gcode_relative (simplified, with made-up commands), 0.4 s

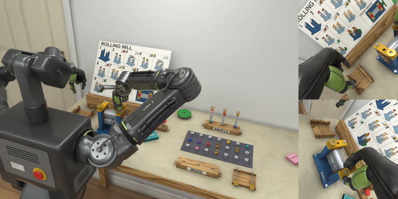R 430 -62 161, 0 1 -100, 79 62 1, 21, tips 12 30 124, 24 65 126, 7 65 126, -10 43 56, -22 42 51. L 453 161 212, -1 0 -100, -97 25 1, 23, tips 15 -20 124, 15 -73 126, 6 -43 74, -10 -40 66, -21 -39 60. Base. Camera -484 -546 821, 81 29 -51, 35 -94 2

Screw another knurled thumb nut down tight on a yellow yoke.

T1 G91 G1 X0.9 Y0.0 Z15.2 A0.0 B0.0 C2.9 S36.1
T1 M100 (thumb) 2.4 -6.6 1.2
T1 M100 (index) 0.0 5.5 0.0
T1 M100 (middle) -0.7 4.8 0.1
T1 M100 (ring) 0.4 -1.6 7.4
T1 M100 (little) -0.4 -1.2 4.6
